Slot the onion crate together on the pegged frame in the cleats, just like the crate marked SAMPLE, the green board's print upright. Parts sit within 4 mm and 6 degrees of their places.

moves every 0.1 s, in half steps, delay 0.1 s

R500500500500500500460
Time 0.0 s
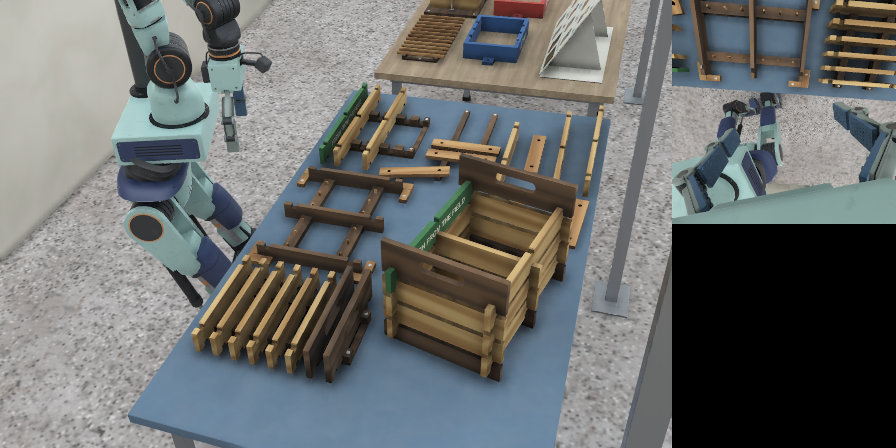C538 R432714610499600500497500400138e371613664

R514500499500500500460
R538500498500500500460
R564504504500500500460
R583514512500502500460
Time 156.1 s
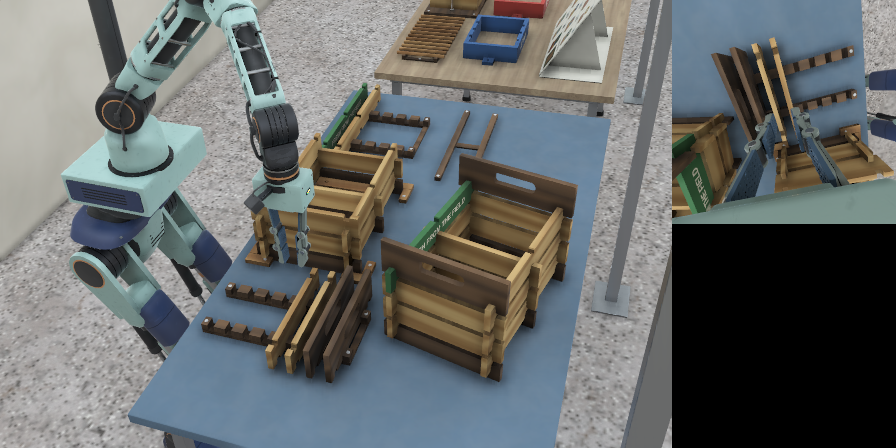C538 R462740537500600500407500536026e430634612

hold
hold
R501518503
R497540505
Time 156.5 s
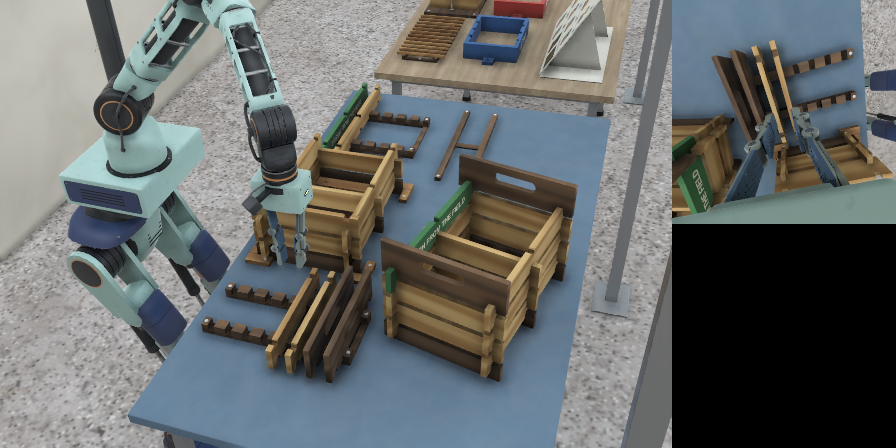C538 R462741537500600500407500536026e430634611

R497558505
R499566506
R497572510
R498568508
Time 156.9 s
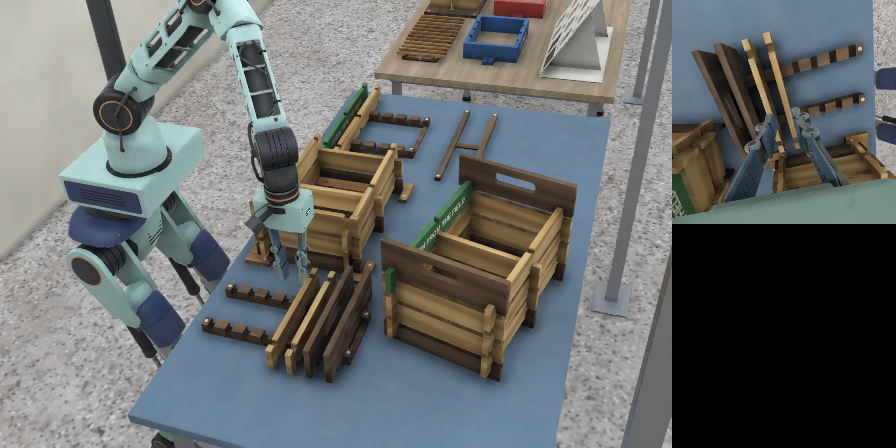C538 R461754538500600500407500536026e433638609

R498558508
R499548506
R498546503
R499548502499498502500e521528491
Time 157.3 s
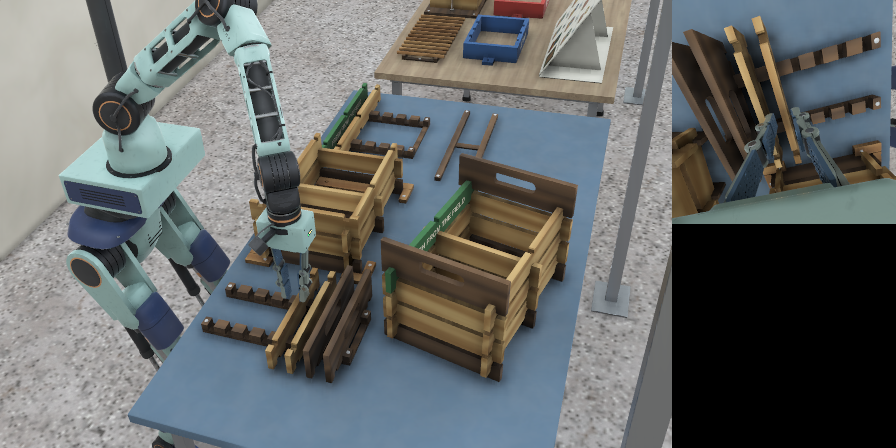C538 R461767540500600500407500536026e437643606

R500544500e520526493
R503534499e512520491
R500518500e504508493
Re501502498
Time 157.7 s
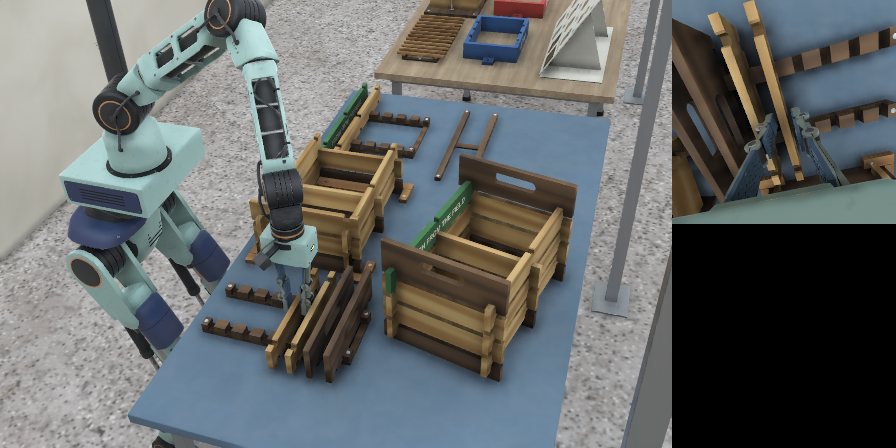C538 R461775540499600500406499535026e440648604

hold
hold
R500500500500500500474
hold
hold
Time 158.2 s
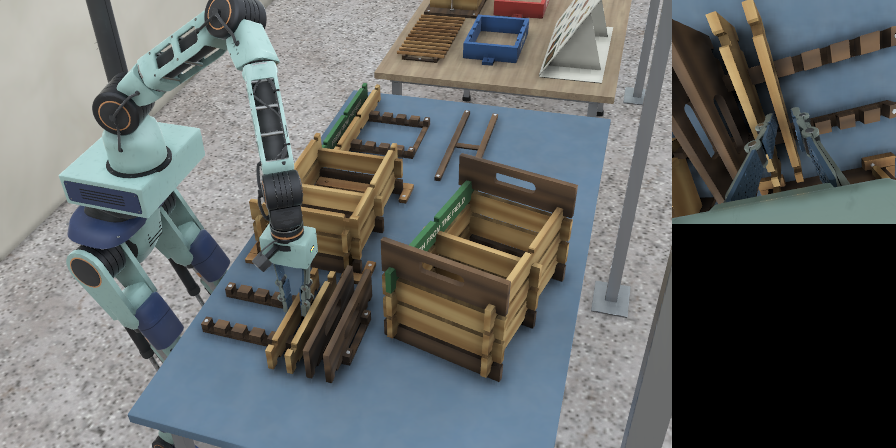C538 R460776540500600500406500535026e440648604

hold
hold
hold
R500486500
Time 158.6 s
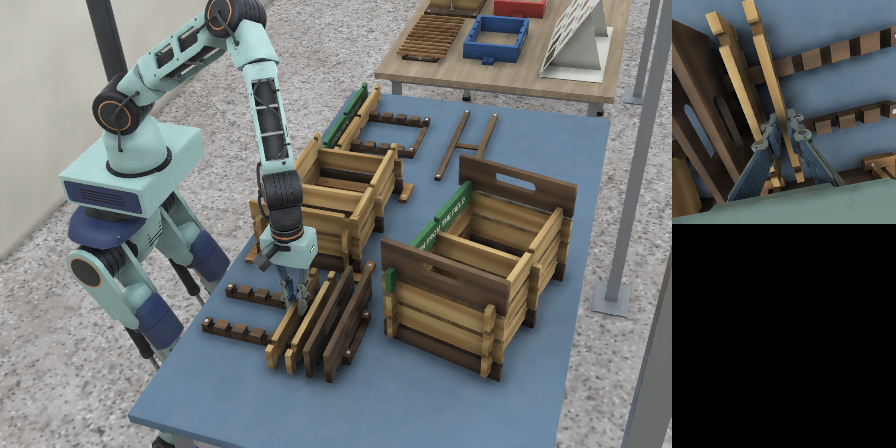C538 R460776540499600500406500535011e440648604

R500464500
R501440503
R501418510500498500500
R504406518500494500500
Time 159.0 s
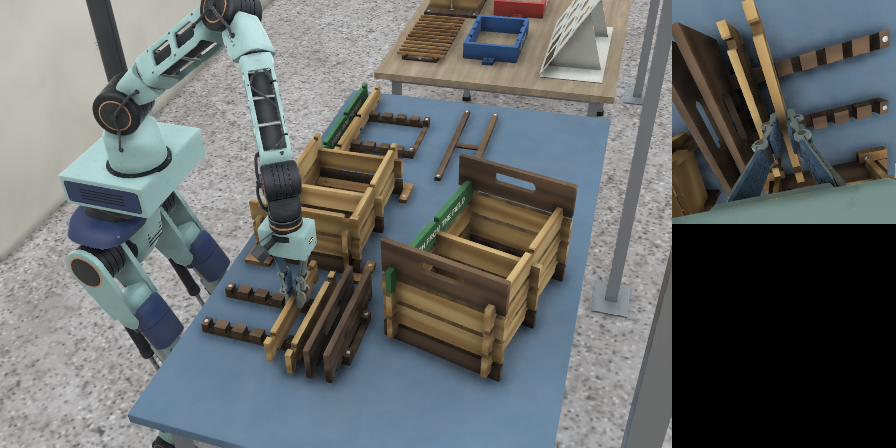C538 R461768540500600500406500535011e438644606

R507404529502490501500
R509404533502488501500
R509402533500486500500e456458542
R508404534500486500500e456462537
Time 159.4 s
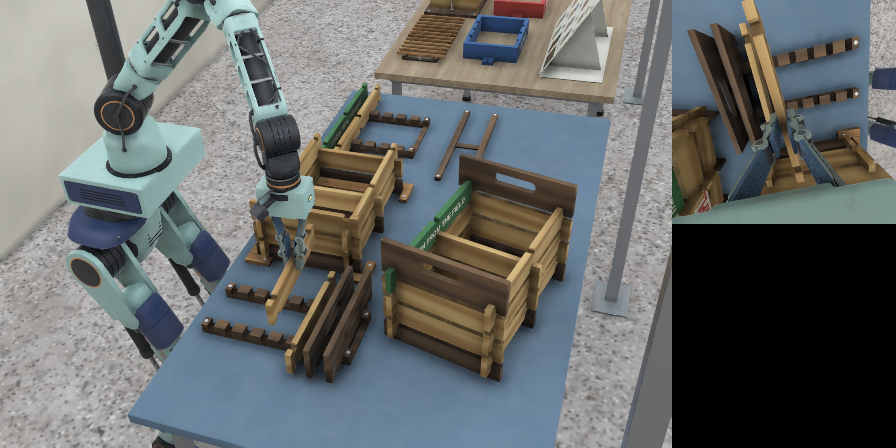C538 R462747546500600500404500529011e429633615

R511406538502486501500e453462531
R513420551502482501500e453466531
R515446571502474501500
R521472585502468501500
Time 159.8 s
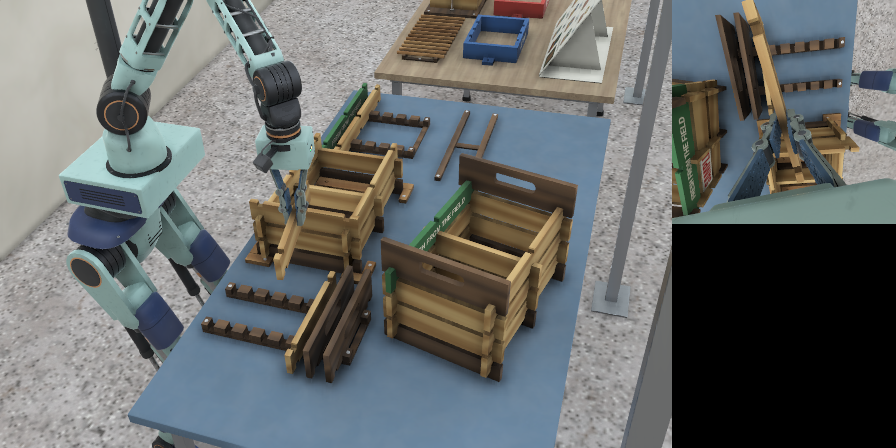C538 R464726555500600500401500517011e418624623

R524490592500464500500
R525500594500464500500
R523502593502466501500
R523500593502466501500
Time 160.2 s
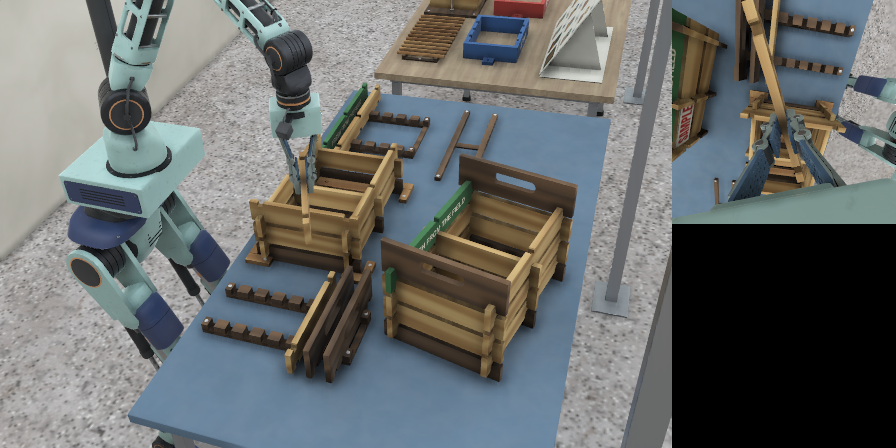C538 R469723574500600499400500491011e408619629

R523500593502464501500
R523500593500464500500
R523502593500466500500
R523502593503466499500e492500523
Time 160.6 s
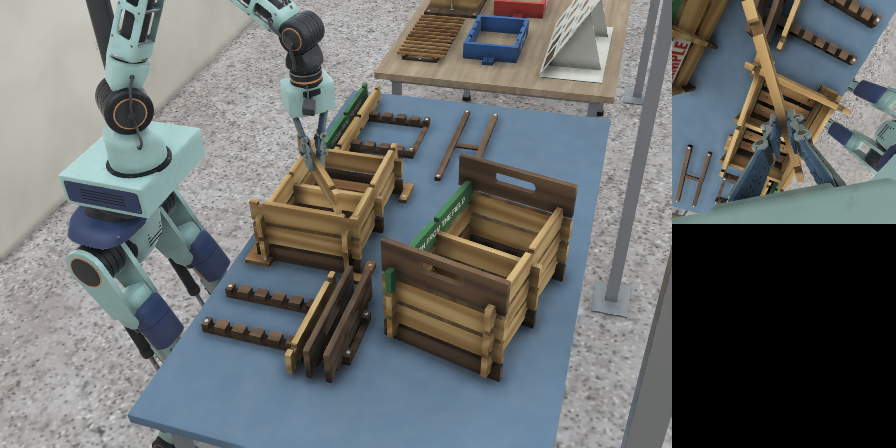C538 R473723595500600499406499465011e402617633

R523504593503464499500
R524506592500466500500
R524508592500466500500
R523510593502466501500
